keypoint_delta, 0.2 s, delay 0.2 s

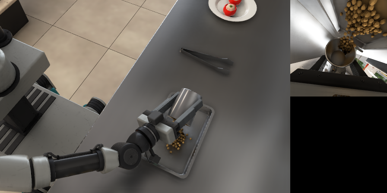R 143 736 429, 70 11 70, -67 46 59, 76. Camera 854, 1 86 52, 100 -1 0

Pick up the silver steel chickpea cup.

R497494493492484503508471498
